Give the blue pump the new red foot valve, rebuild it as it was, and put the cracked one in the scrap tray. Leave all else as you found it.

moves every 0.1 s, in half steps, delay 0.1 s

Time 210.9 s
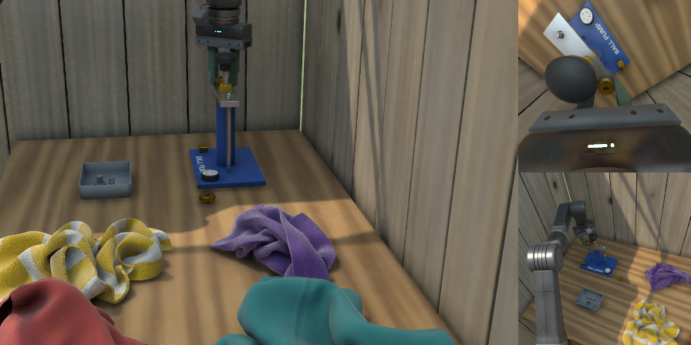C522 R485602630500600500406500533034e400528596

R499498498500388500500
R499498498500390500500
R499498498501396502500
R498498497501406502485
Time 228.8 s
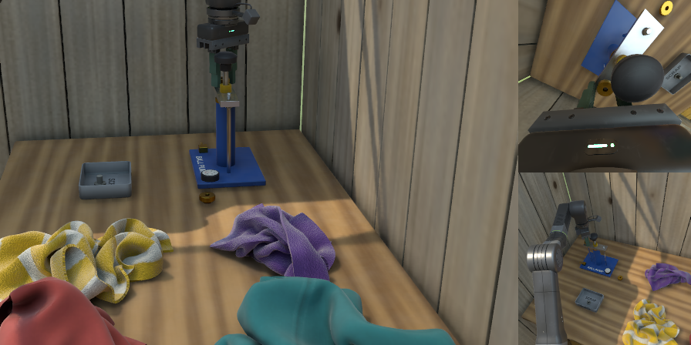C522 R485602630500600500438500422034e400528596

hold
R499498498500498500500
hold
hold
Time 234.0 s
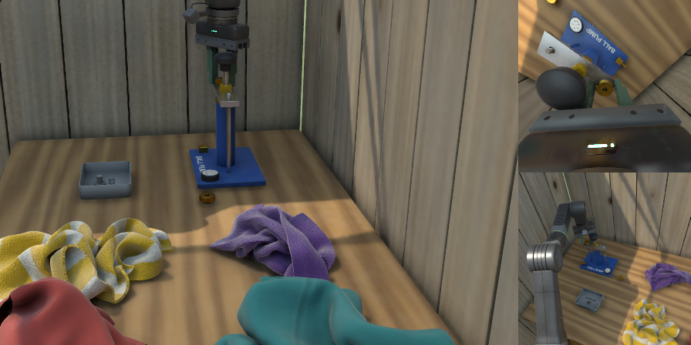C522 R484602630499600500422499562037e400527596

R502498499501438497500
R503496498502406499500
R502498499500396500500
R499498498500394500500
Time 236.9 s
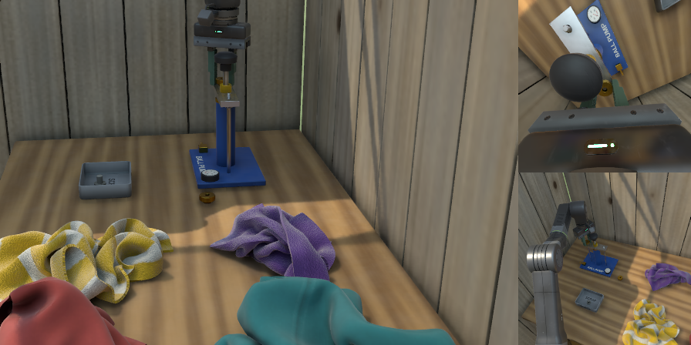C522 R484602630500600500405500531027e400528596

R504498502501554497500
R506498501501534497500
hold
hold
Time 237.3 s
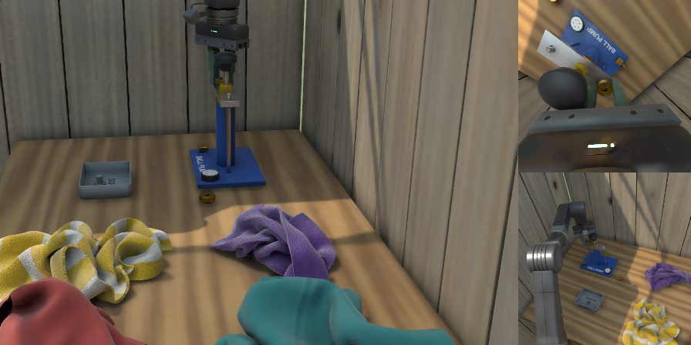C522 R484602630499600500421500561027e400528596

R499498498500500500500
hold
hold
hold
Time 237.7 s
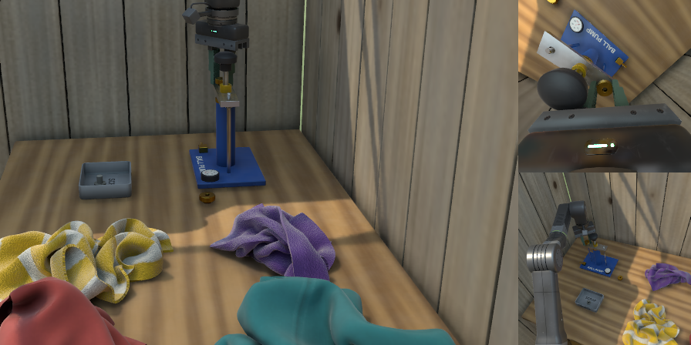C522 R484602630499600500421500562027e400527596

R499498498
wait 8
R499498498500500500510
R499498498500500500507
hold
hold
hold
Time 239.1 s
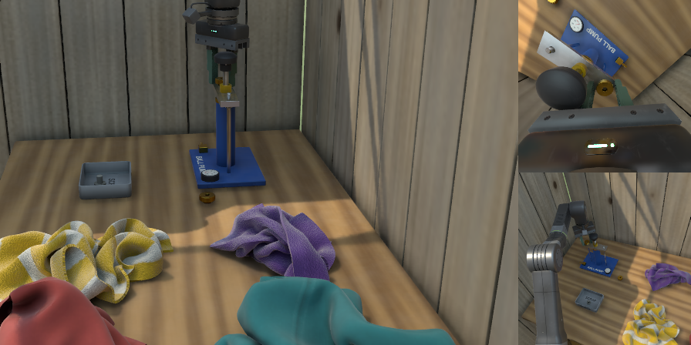C522 R484602630499600500421500562034e400527596

hold
R499498498502482499500
R502498499502440499500
R503496498502406499500
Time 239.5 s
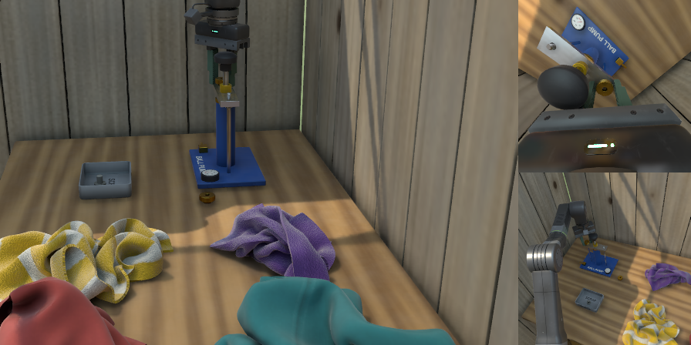C522 R484602630500600500415500552034e400527596

R502498499500394500500
R499498498500394500500
R499498498500394500500
R499498498500394500500
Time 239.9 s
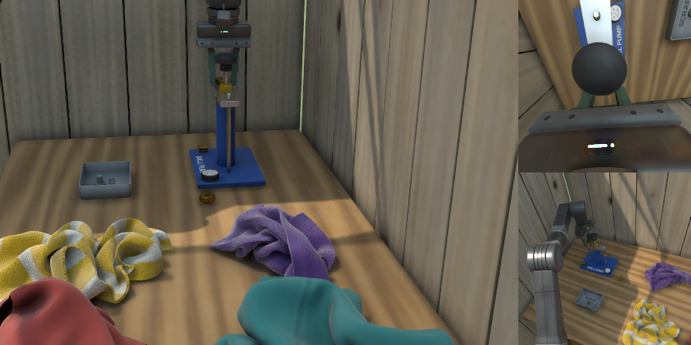C522 R485602630500600500403500477034e400528596

R499498498500392500500
R499498498502410499485
R498498497502446499500
R498498497500476500500
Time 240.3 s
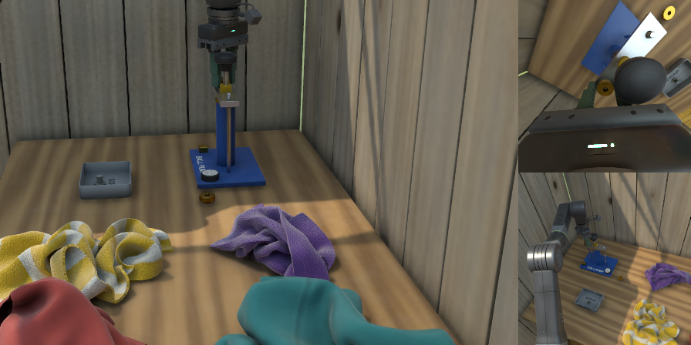C522 R485602630500600500441500419034e400528596

hold
hold
hold
hold
R499498498500524500500
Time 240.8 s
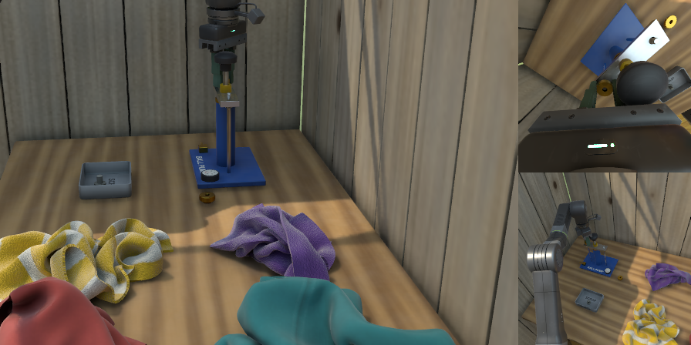C522 R485602630500600500446500416027e400528596

R499498498500546500500
R499498498500554500500
R499498498500556500500
R500498500500556500500
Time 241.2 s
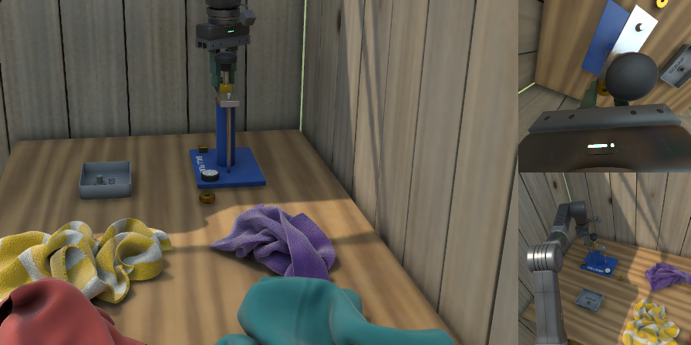C522 R485602630500600500422500437027e400528596

R500498500500556500500
R500498500500556500490
R500498500500556500500
R501498502500556500500
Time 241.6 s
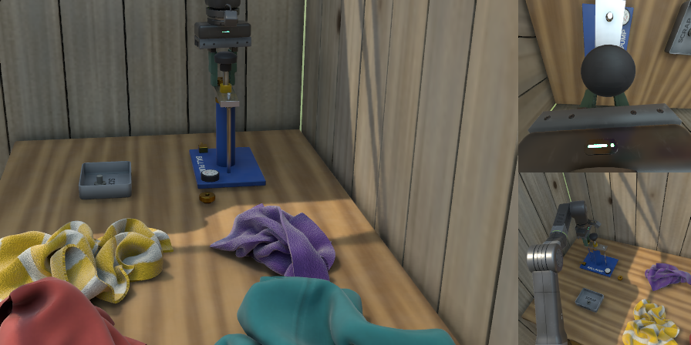C522 R484602630500600500403500474027e400528596

R501498502500556500500
R501498502500556500500
R501498502500556500500
R503498501500558500500
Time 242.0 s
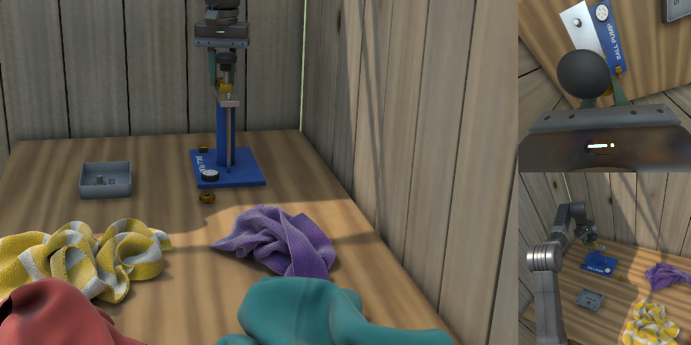C522 R484602630500600500401500516027e400528596

R503498501500558500500
R503498501500556500500
R503498501501552497500
R503498501501532497500
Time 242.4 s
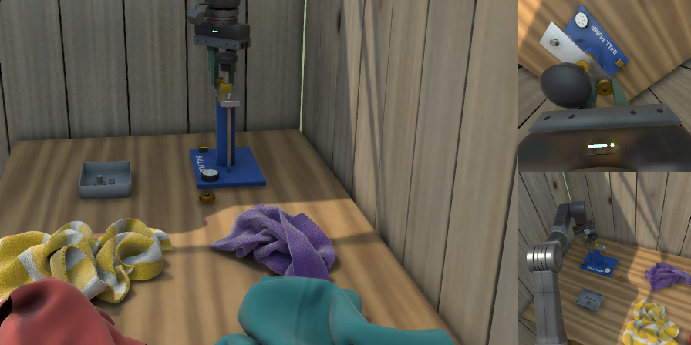C522 R484602630499600500416500555027e400528596

hold
hold
R499498498500500500500
hold
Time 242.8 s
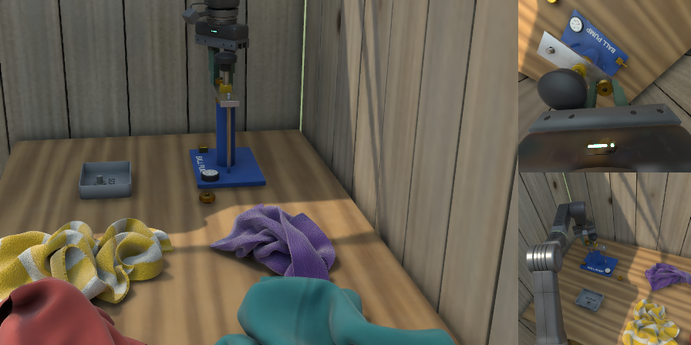C522 R484602630500600500421500562027e400527596

hold
hold
R499498498
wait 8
R499498498500500500510
R499498498500500500507
hold
hold
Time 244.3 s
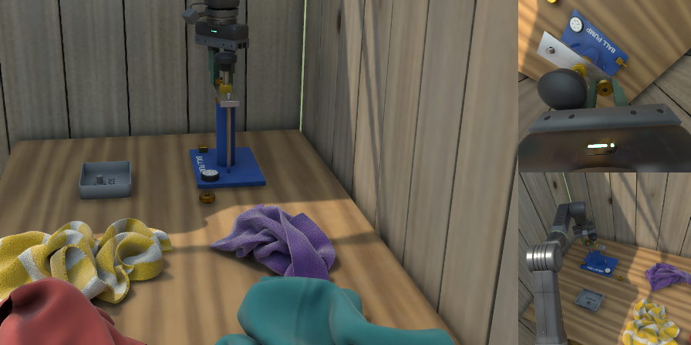C522 R484602630500600500422500562027e399527596

hold
hold
R499498498500480500500
R502498499502440499500
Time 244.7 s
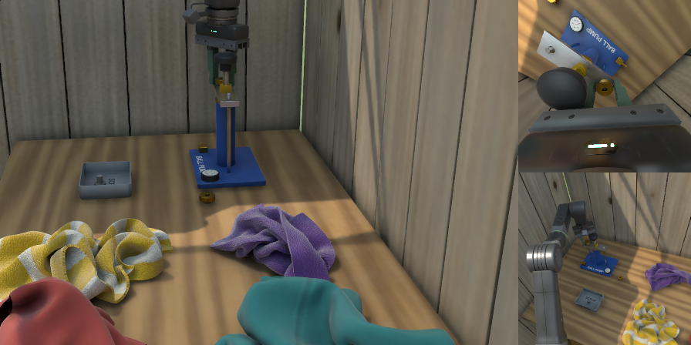C522 R484602630500600500420500560034e399527596

R504498499502408499500
R502496499500394500500
R499498498500392500500
R498498497500394500500
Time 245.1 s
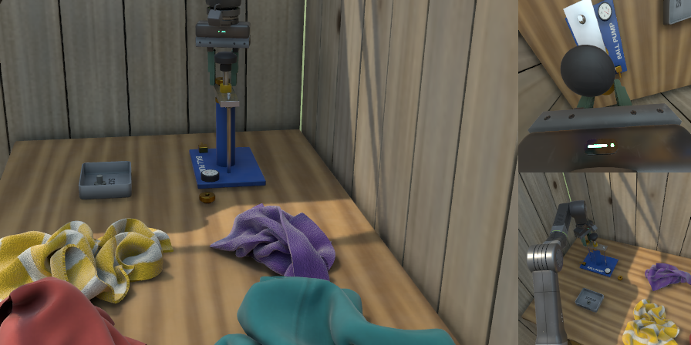C522 R485602630500600500400500496034e400528596

R498498497500394500500
R499498498500394500500
R499498498500410500485
R499498498500446500500
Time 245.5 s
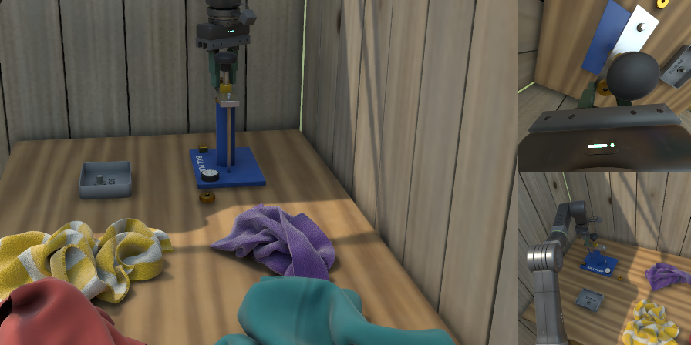C522 R485602630500600500432500427034e400528596

R499498498500476500500
hold
hold
hold
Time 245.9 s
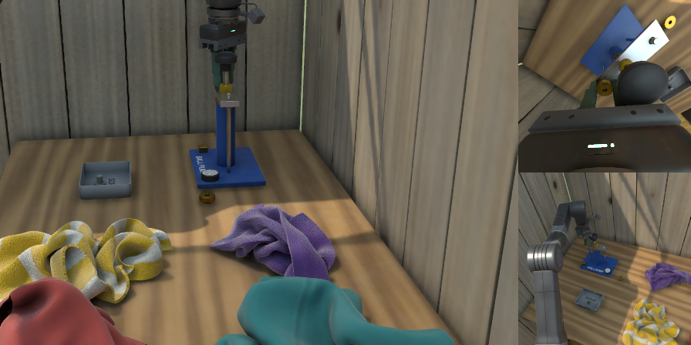C522 R485602630500600499446499416027e400528596

hold
R499498498502524499500
R499498498502546499500
R499498498502556499500
R498498501502554499500
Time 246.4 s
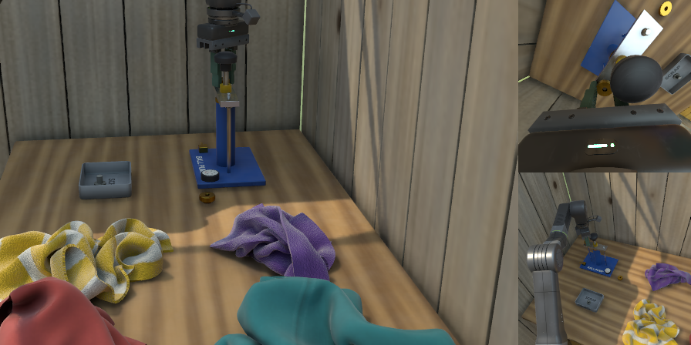C522 R485602630500600500429499430027e400528596

R500498500502540499500
R500498500502526499500
R500498500502520499500
R500498500502518499500
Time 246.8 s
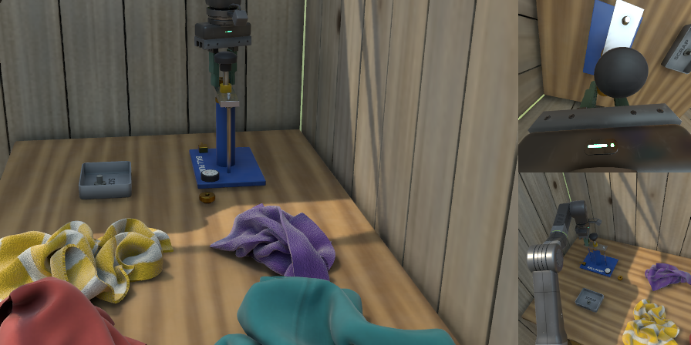C522 R485602630500600500413499451027e400528596

R499498498500496500500
hold
hold
hold
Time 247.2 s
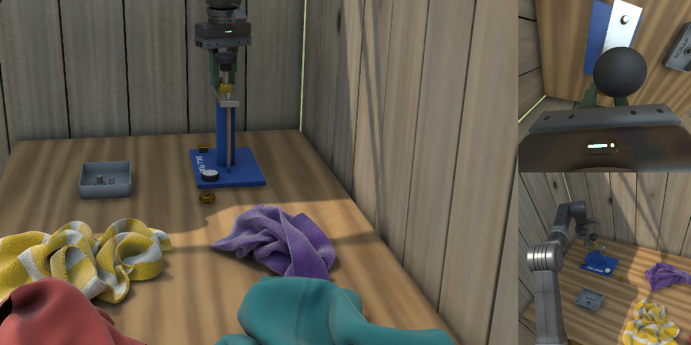C522 R485602630499600500413499451027e400528596

hold
R499498498502510499500
R499498498502520499500
R499498498502526499500
R499498498501524497500
R500498500501514497500
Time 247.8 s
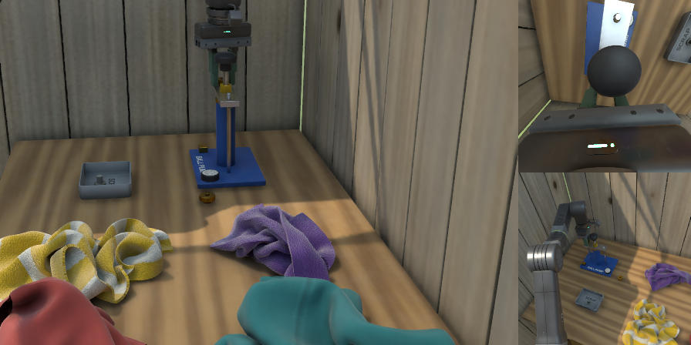C522 R484602630499600500407499463027e400528596

hold
hold
R500498500502508499500
R500498500502516499500
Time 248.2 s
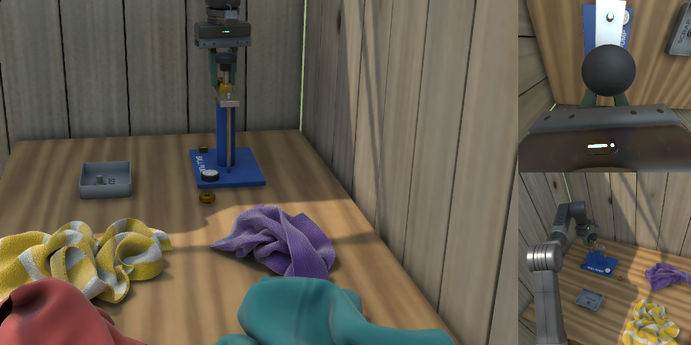C522 R484602630500600500405500469027e400527596

R500498500502518499500
R500498500502516499500
R500498500502510499500
hold
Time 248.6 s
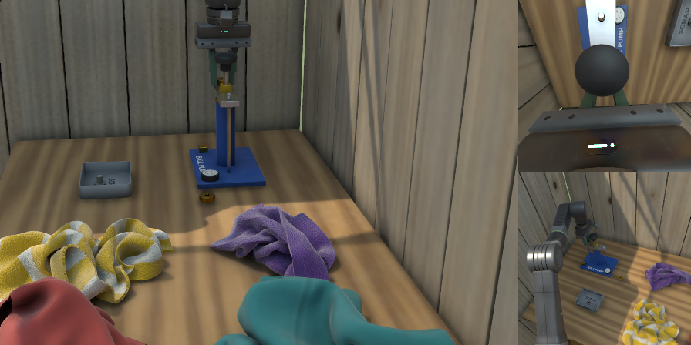C522 R484602630500600500402500480027e400528596

hold
R499498498500500500500
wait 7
R499498498500500500510
R499498498500500500507
hold
hold
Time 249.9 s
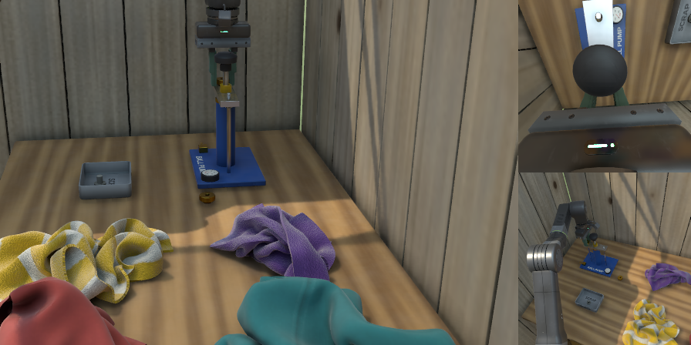C522 R484602630500600500402500482027e400527596

hold
hold
hold
R499498498502474499500
R500496500502432499500
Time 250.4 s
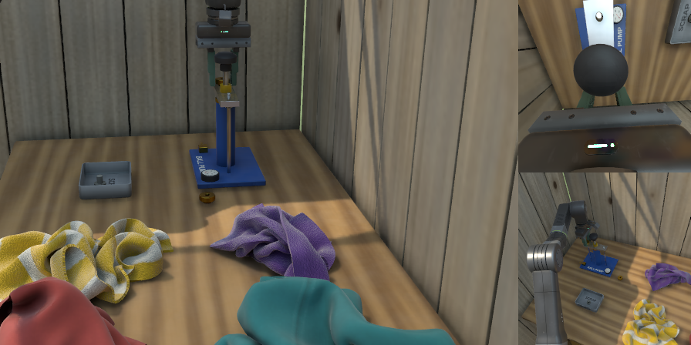C522 R484602630500600500402500482034e400528596

R499496498500406500500
R499498498500400500485
R499498498500422500500
R499498498500456500500
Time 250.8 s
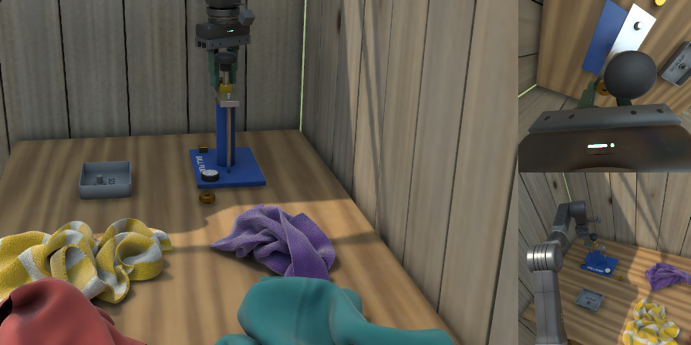C522 R485602630500600500430500429034e400527596

R499498498500482500500
hold
hold
hold
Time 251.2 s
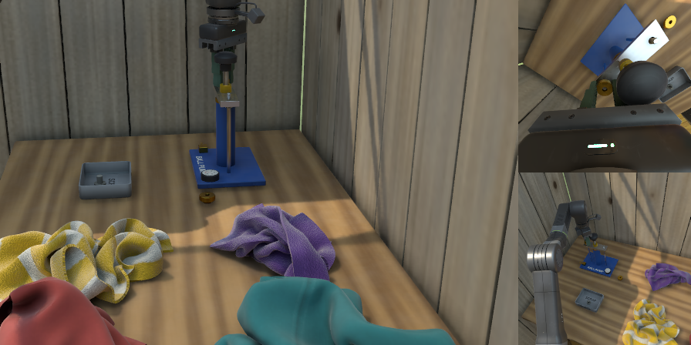C522 R485602630500600500446500416027e400528596

R499498498502500499490
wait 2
R499498498500522500500
R499498498500546500500
R499498498502556499500
R499498498502554499500
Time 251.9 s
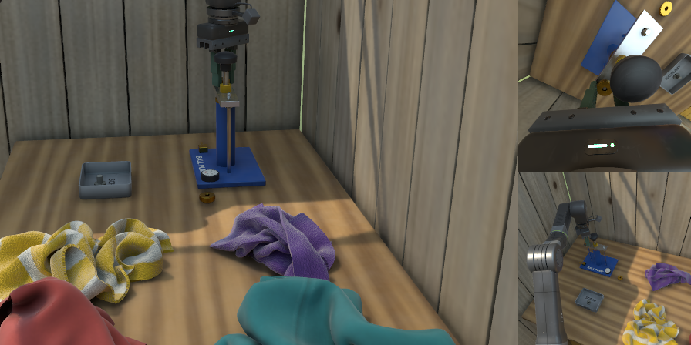C522 R485602630500600500429500429027e400528596

R499498498500540500500
R500498500500526500500
R500498500502520499500
R500498500502520499500
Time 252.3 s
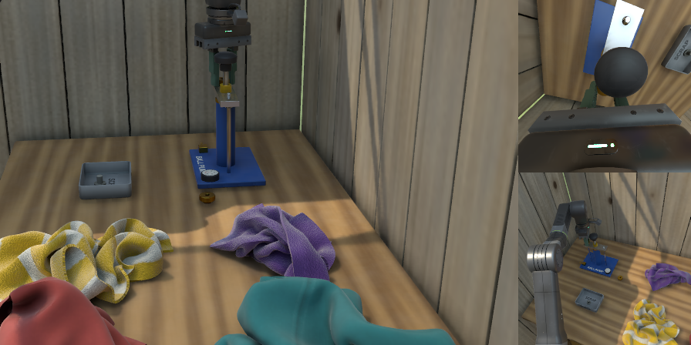C522 R485602630500600500412500452027e400528596

R499498498500496500500
hold
hold
hold
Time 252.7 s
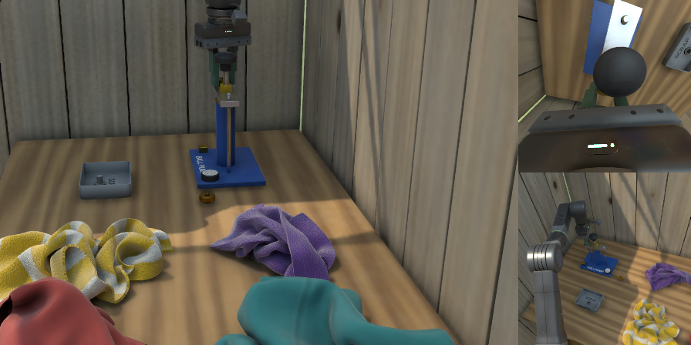C522 R485602630500600500413500451027e400527596

hold
R499498498500510500500
R499498498500520500500
R499498498500526500500
R499498498500526500500
R499498498500516500500
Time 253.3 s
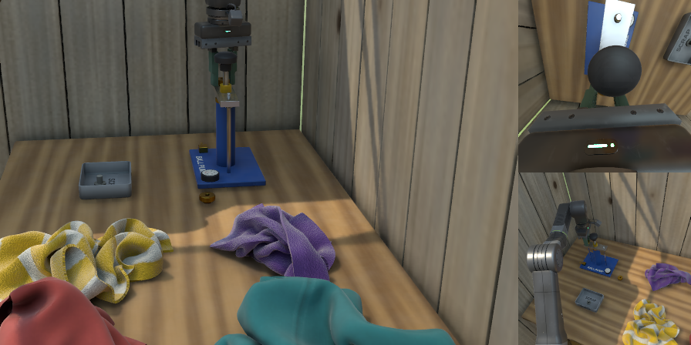C522 R484602630500600500408500462027e400527596

hold
hold
R500498500500510500500
R500498500500518500500
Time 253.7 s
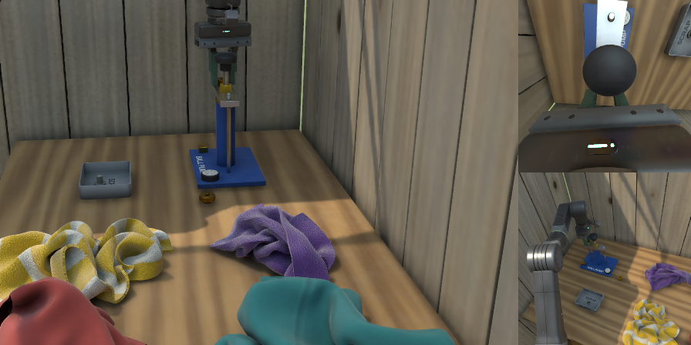C522 R484602630500600500406500467027e400527596

R500498500500522500500
R500498500502520499500
R500498500502514499500
hold
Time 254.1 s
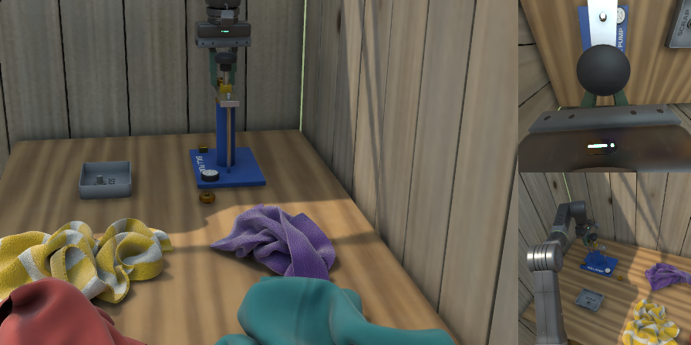C522 R484602630499600500402499478027e400528596

hold
R499498498500500500500
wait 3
R499498498500500500510
R499498498500500500508
hold
hold
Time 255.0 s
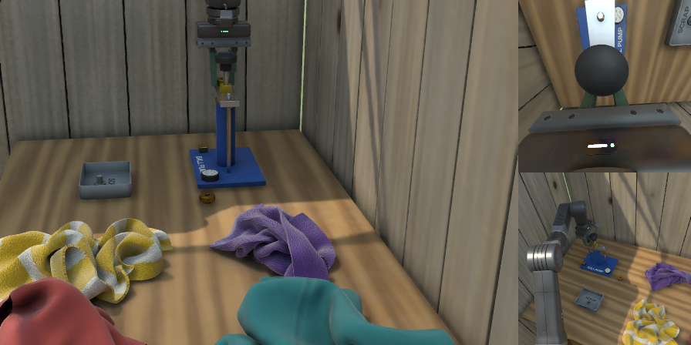C522 R484602630499600500402499480027e400527596

hold
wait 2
R499488498502504499500
R499472498
R499446498499502498500
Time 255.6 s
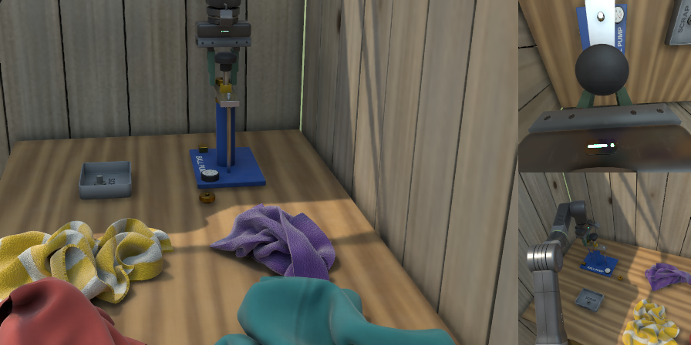C522 R485600630500600500402500482035e399527595

R499422498
R498414494502502499500
R498420487502504496500
R496436466503514493500
